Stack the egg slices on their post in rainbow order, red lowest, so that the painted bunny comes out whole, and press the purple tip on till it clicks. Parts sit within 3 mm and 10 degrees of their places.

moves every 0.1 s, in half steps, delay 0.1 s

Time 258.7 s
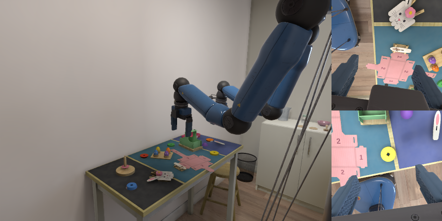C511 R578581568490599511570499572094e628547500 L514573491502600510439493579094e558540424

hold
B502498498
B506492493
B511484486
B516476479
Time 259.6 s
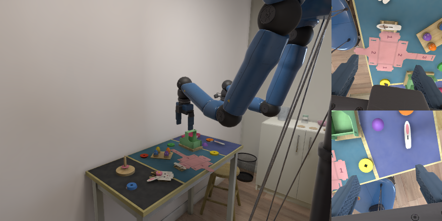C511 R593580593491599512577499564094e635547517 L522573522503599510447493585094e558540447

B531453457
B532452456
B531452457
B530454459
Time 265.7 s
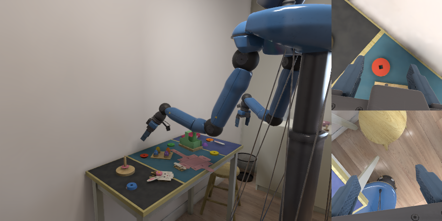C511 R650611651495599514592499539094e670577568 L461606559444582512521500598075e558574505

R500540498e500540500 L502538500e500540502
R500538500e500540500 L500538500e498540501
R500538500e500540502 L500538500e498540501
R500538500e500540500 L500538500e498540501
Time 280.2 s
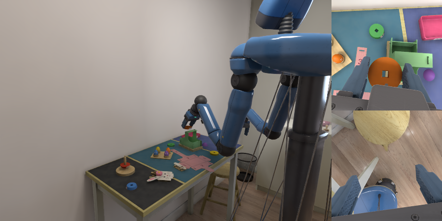C511 R650630651495599514592499539094e670596568 L526592582469582548584500554057e575598503

L417508434500490500500
L415510433498492500500
L415510433498492500500
L416510435500490502500
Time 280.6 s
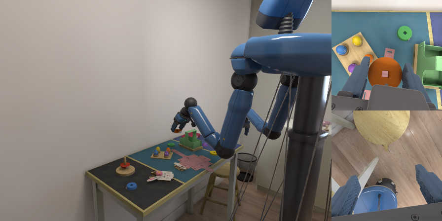C511 R650630651495599514592499539094e670596568 L510594569467582546581500558057e572598499

L416512435500490502500
L417512434500490500500
L417512434500490500500
L417512434500492502500
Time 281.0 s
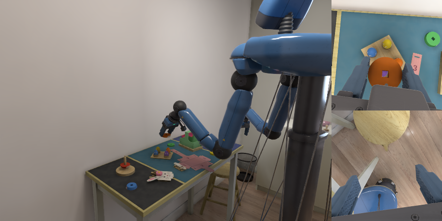C511 R650630651495599514592499539094e670596568 L489597553463582544576500565057e566597496

L417512434500492502500
L417512434500490500500
L417514434498490500500
L416514435498490501500
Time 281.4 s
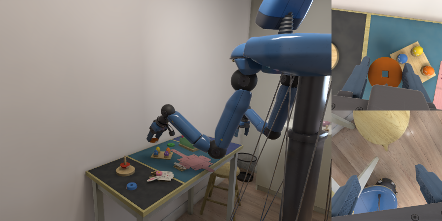C511 R650630651495599514592499539094e670596568 L471600538461582541572500569057e558595494

L417512434500490502500
L417512434500492500500
L417514434500492500500
L418516436500490502500
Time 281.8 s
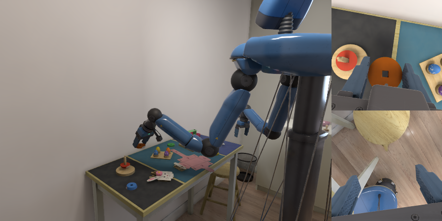C511 R650630651495599514592499539094e670596568 L454603525458582539568500573057e550593492

L429516443500492502500
L439514451500494500500
L458510468500494500500
L475508482
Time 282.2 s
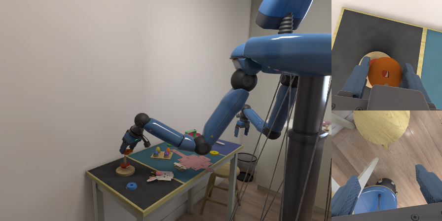C511 R650630651495599514592499539094e670596568 L439607513456582537564500577057e539587488

L490504491
hold
hold
hold
hold
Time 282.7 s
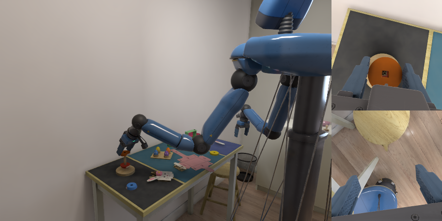C511 R650630651495599514592499539094e670596568 L437607512456582536563500578057e538587488

hold
L500506500500502500500
L500512500500504500500
L500518500
L500522500
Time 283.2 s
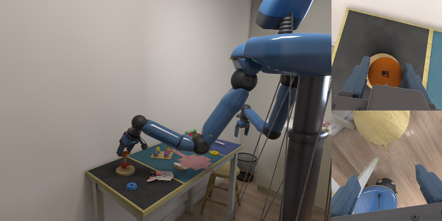C511 R650630651495599514592499539094e670596568 L437609512456582537564500576057e539587487

L500528500
L500532500
L502540500
L502542500
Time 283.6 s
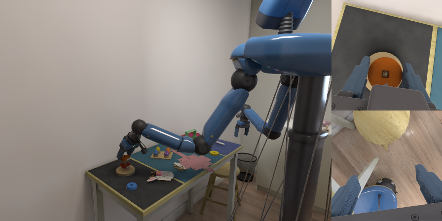C511 R650630651495599514592499539094e670596568 L437615512456582537565500576057e540588487

L500532500
L500518500500500500521
L500508500
hold
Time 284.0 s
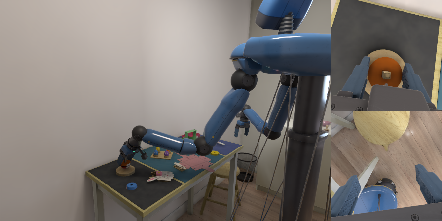C511 R650630651495599514592499539094e670596568 L437622512456582537565500576057e541589487

hold
hold
hold
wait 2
L505490497
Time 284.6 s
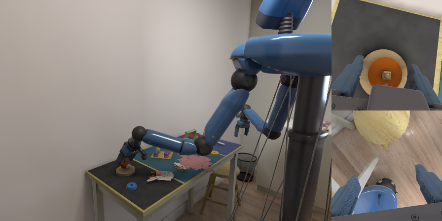C511 R650630651495599514592499539094e670596568 L437622512456582537565500576078e541589487

L509476496
L522458495
L538442496
L561438504
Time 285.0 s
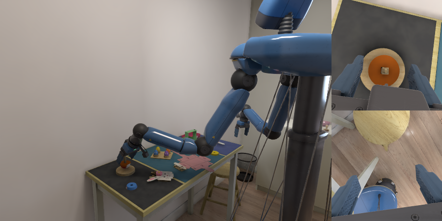C511 R650630651495599514592499539094e670596568 L439617511456582537564500576078e543589487

L579442512500502500500
L591456523
L598470531
L601482536
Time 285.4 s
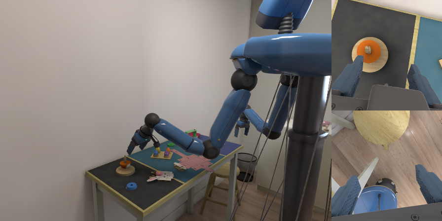C511 R650630651495599514592499539094e670596568 L458604515456582537565501576078e556595488

L602492538
L602500540
L599504541500502498500
L599508543
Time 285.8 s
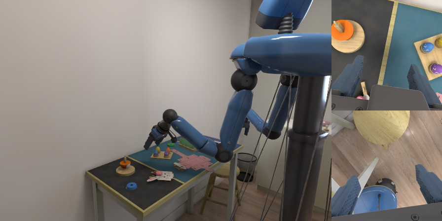C511 R650630651495599514592499539094e670596568 L477603522456582537565501576078e569598488

L599512543500502500500
L599516543
L596518545
L594518544500502498500
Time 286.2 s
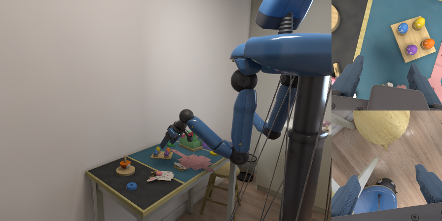C511 R650630651495599514592499539094e670596568 L499605531456582537565501576078e587600484

L594520544
L594522544
L594522544
L594522544502502500500
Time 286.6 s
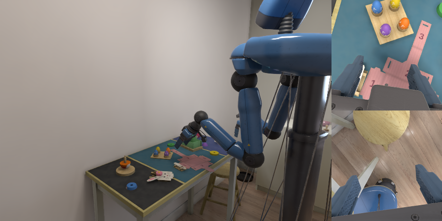C511 R650630651495599514592499539094e670596568 L523610543457582537566501575078e600597469

L594522544
L596522545500502498500
L594524546500502498500
L594524546
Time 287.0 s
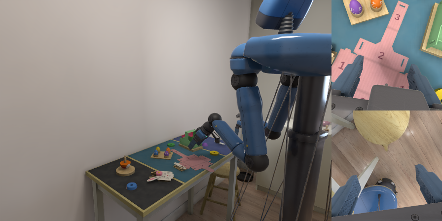C511 R650630651495599514592499539094e670596568 L544615552457582538566501575078e592596459

L594524546500502498500
L596526547
L594526544
L585524540
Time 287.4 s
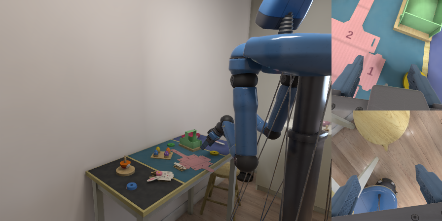C511 R650630651495599514592499539094e670596568 L562619561457582538567501574078e583597463

L570522535
L548518523
L528514513
L513506507
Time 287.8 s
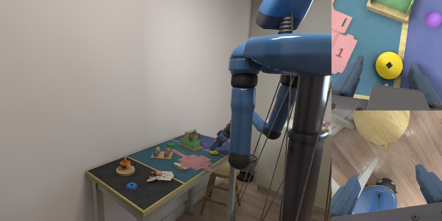C511 R650630651495599514592499539094e670596568 L577624568457582538567501574078e581599472

hold
hold
hold
L495502503498496500500
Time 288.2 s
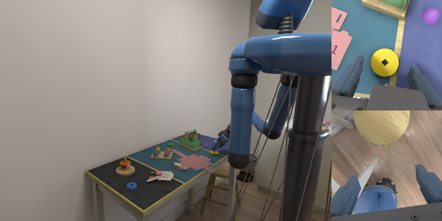C511 R650630651495599514592499539094e670596568 L579625569458582538567500574078e581599473

L488506506499490498500
L483514510497482495500
L481524512496476493500
L485528511496478493500
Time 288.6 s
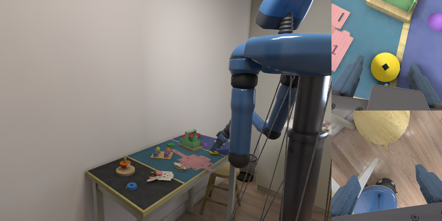C511 R650630651495599514592499539094e670596568 L575628571456584531557500582078e583599478

L490528506497486495477
L496520501499492498500
L498510500
L500504500
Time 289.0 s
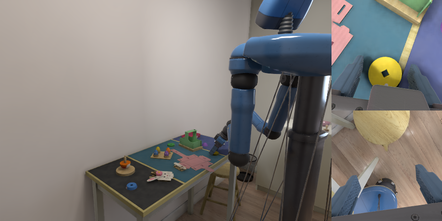C511 R650630651495599514592499539094e670596568 L574633572456586526551500586078e583600480

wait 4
L500500500500500500496
hold
hold
L495490497500502500500
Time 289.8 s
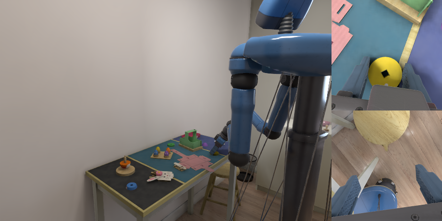C511 R650630651495599514592499539094e670596568 L574633572456586526551500586058e583600480

L487478495500504500500
L466468486500506500500
L446462477500508500500
L426462466500512500500
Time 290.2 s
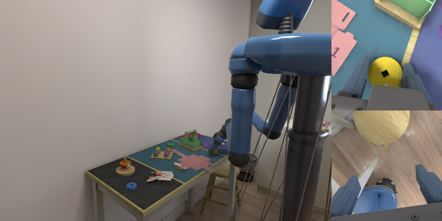C511 R650630651495599514592499539094e670596568 L570629570457586527553500585057e583599478

L412464461500514502500
L405468459500514502500
L403472459500514502500
L403476459500514502500
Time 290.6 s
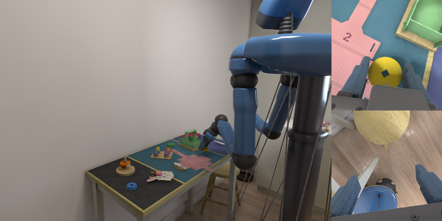C511 R650630651495599514592499539094e670596568 L549620561461586532563500578057e589598469

L405478459500514502500
L403478459500512502500
L401480459500512502500
L401480457500514500500
